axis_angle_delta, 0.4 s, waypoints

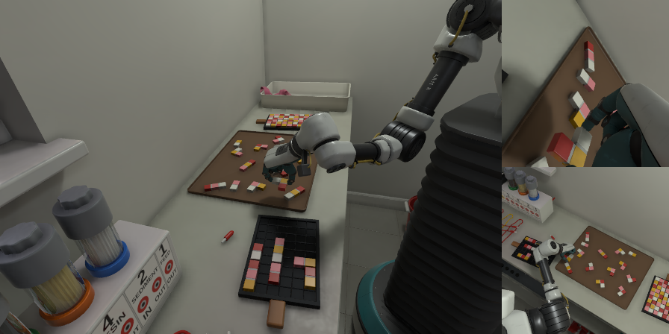R 466 -386 69, -24 -21 -95, 60 -80 2, 27, tips 15 17 124, 15 74 126, 7 45 63, -10 43 56, -22 42 51. Base. Camera 875 115 526, -45 -72 -53, -82 56 -7

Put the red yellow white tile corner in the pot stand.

position: 2.6 6.3 -1.0; rotation: 0.03 0.10 -0.99 1.2; gripper: 1.2; thumb: 0.0 1.1 -0.2; index: 0.1 -1.1 -0.2; middle: 0.0 0.0 0.0; ring: 0.0 0.0 0.0; little: 0.0 0.0 0.0
base: 0.0 0.0 0.0
